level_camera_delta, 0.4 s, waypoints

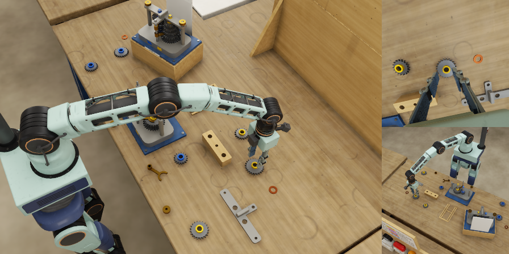R 248 1233 740, -1 100 0, 50 0 -86, 42. Base. Camera 1301, 0 81 58, 100 0 0

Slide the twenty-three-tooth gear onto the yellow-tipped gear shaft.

R502536496500500500500 B500500500
